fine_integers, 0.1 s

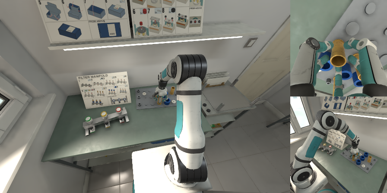R 600 -69 77, 0 0 -100, 94 -34 0, 49, tips 0 -33 147, 31 -10 146, 19 27 147, -19 26 146, -31 -10 147. Base. Camera 20 173 817, 65 -12 -75, -18 -98 0
59953,-6890,7664,-25655,-18065,-34,4922,0,-3280,14661,3127,-1023,14640,1911,2680,14665,-1892,2595,14624,-3132,-1043,14686,0,0,0

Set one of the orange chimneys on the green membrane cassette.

59948,-6930,6261,-25675,-18081,-73,4932,0,-3278,14665,3167,-1013,14645,1961,2732,14674,-1884,2598,14618,-3171,-1044,14690,1,-1,0
